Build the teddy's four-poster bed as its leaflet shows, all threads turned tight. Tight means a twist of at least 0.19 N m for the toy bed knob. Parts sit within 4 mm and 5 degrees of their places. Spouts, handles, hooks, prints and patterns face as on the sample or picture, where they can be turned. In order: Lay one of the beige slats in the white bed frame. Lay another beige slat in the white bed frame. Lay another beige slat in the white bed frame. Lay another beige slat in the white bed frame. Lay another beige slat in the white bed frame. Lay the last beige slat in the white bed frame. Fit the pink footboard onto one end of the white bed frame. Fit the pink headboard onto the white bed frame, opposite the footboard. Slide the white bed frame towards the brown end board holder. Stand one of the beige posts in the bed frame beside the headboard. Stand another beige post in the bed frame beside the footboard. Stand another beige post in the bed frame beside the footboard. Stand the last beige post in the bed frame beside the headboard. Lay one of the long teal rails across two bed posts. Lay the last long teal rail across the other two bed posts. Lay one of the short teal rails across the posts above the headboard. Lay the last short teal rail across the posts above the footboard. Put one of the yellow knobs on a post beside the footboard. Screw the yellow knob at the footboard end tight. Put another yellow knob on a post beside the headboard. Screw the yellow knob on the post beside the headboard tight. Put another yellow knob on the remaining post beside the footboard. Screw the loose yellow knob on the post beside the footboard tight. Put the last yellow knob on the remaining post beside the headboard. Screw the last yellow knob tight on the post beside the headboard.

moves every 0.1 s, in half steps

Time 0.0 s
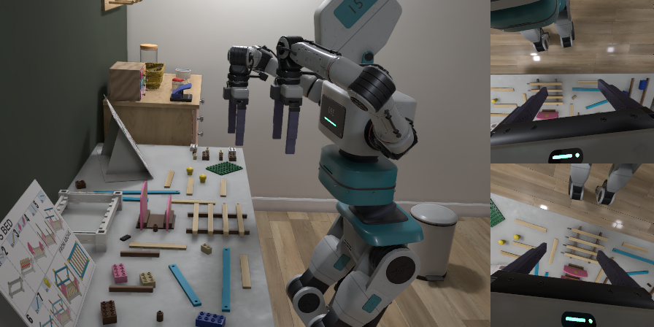C519 R499622670500600500519500402128e517567742 L532606606501600500519500402128e572551544

R500500500500500500460
R499502503500502500460
R499506505500506500460
R497514514503514501500
R496524524505520501500
R497532530505526501460
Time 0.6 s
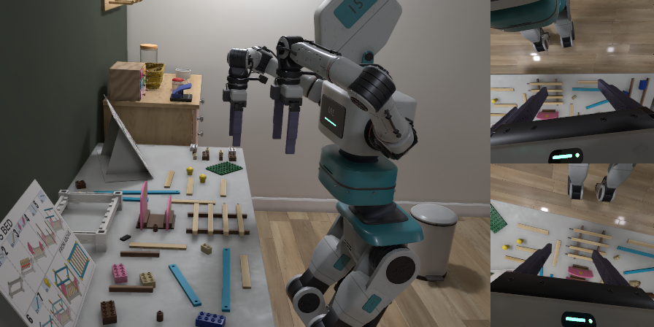C519 R498625673499600502510502400092e518568744 L532606606501600500519500402128e572551544

R496536535505532501460
R493538539507536503468
R495538538508536502500
R495538538508536502500
R494538536507534503500
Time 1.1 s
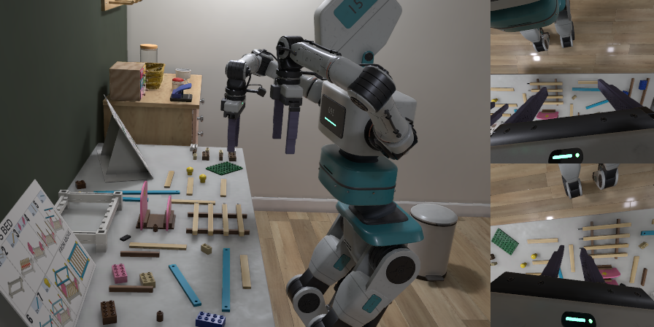C519 R497635683499600509477508403041e519571750 L532606606501600500519500402128e572551544

R494538536507534503500
R495538538507536503500e508506516
R493538539508536505500
R495538538506534506500
R495538538506534506500
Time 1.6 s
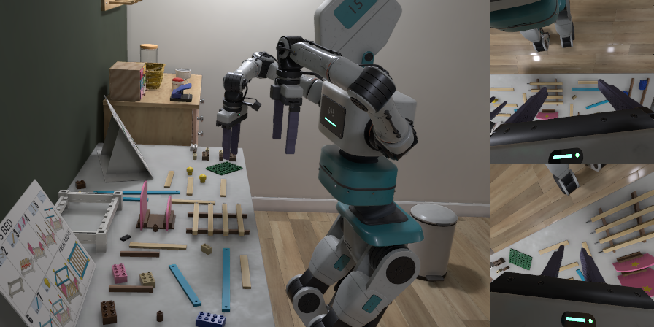C519 R495646693499599515446512416041e521574754 L532606606501600500519500402128e572551544

R495538538509534506500
R494538536509534506500
R494538536507534508500
R493538539507534508500
R493538539507534508500
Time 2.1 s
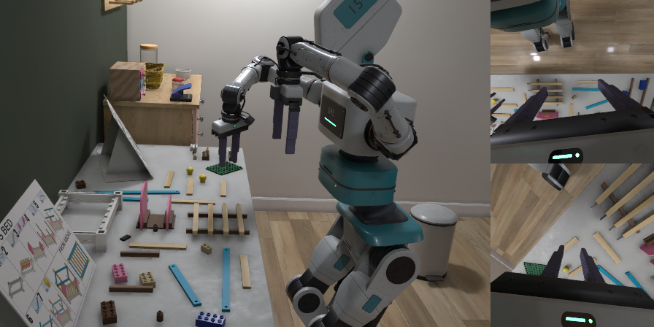C519 R494656704499598522422513439041e522578758 L532606606501600500519500402128e572551544

R494538536507534508500
R495538538506534510500
R493538539506534510500
R495540538506534510500e505512511
R494538536506534510500e503506505
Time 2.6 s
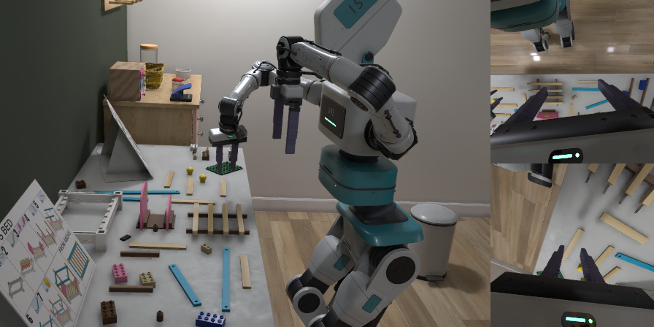C519 R492667714499596528405508468041e523583762 L532606606501600500519500402128e572551544

R495538538506532510500e503510505
R496534535506530510500e503516510
R495530531505528509500
R496524524504522507500
R498516515505514504500
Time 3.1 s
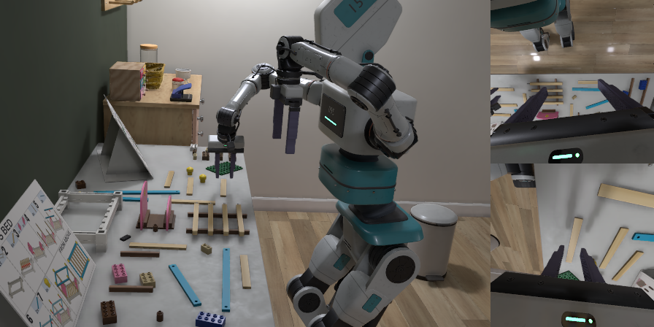C519 R491676723499594533400501495041e524586763 L532606606501600500519500402128e572551544

R500508507
hold
R500500500
hold
hold
R499504503
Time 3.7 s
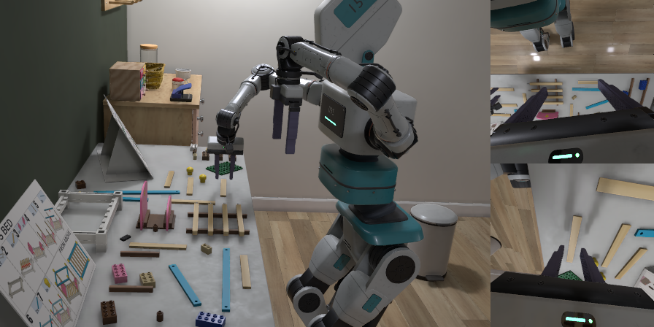C519 R491677724499594534400500498041e523586763 L532606606501600500519500402128e572551544

R499512505
R499522510
R499528514
R499532517
R499532514
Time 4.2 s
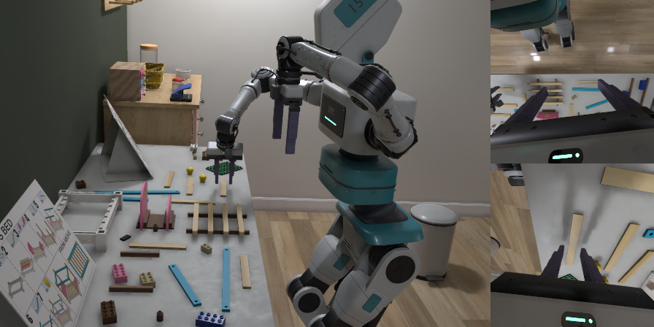C519 R491684727500594534400500498041e524589764 L532606606501600500519500402128e572551544

R499528510
R500522507
R499516505
R500510504
hold
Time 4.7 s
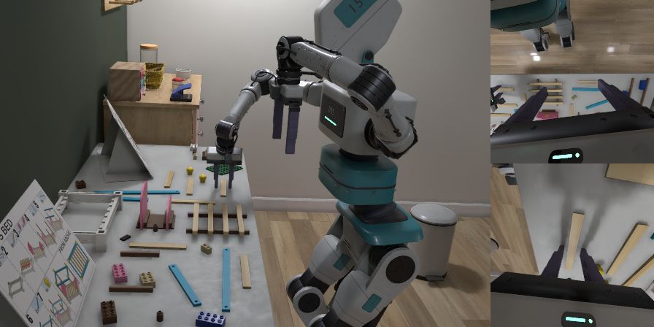C519 R490688729499594534400500498041e524591764 L532606606501600500519500402128e572551544

hold
R501502502500500500460
hold
hold
hold
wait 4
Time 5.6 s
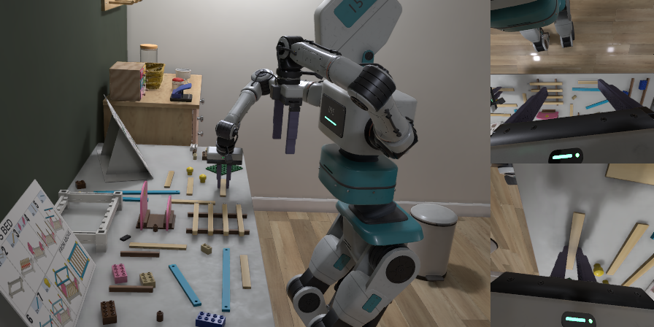C519 R490688729499594534400500498020e524591765 L532606606501600500519500402128e572551544

R500494500
R500486500
R498472501
R495460503500498500500
R486452511502492499500
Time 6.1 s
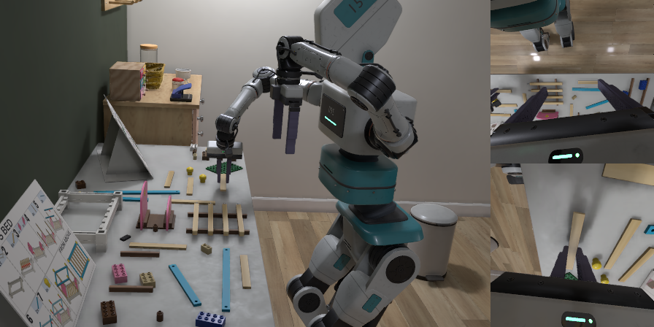C519 R490682730499594534400500496020e525589766 L532606606501600500519500402128e572551544

R475450520503486498500
R461454533504478495500
R449456543504472495500e513476511
R443458549506468494500
R443458549506466494500
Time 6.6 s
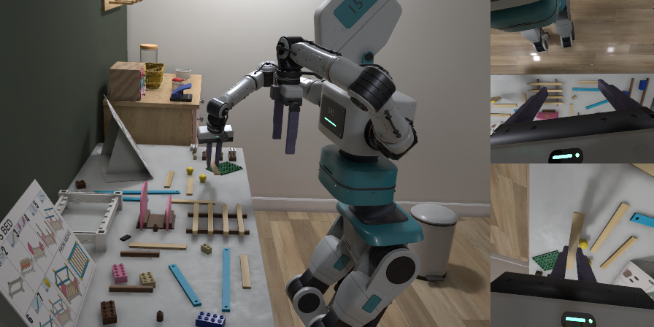C519 R477669740495593537404505472020e528584768 L532606606501600500519500402128e572551544

R447462544506468494500
R453468538505472497500
R467476527503480498500
R480486517502488499500
R491494508
